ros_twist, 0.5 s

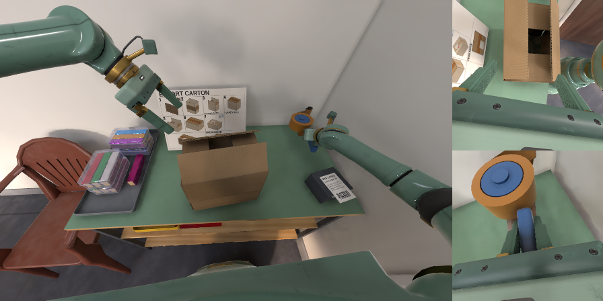R 604 -469 124, 73 -22 -65, -27 -96 2, 22. L 482 93 377, -7 -57 -82, -99 13 0, 100. Base. Head -7 50. Camera 130 -10 630, 64 -8 -77, -12 -99 0

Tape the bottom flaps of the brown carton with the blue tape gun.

right_twist: {linear: {x: 0.015, y: -0.002, z: 0.284}, angular: {x: 0.00, y: 0.00, z: 0.00}}
right_gripper: {position: 0.000}
left_twist: {linear: {x: 0.000, y: 0.000, z: 0.000}, angular: {x: 0.00, y: 0.00, z: 0.00}}
left_gripper: {position: 0.100}
cmd_vel: {linear: {x: 0.000, y: 0.000}, angular: {z: 0.000}}
head: {pan: 0.00, tilt: 0.00}
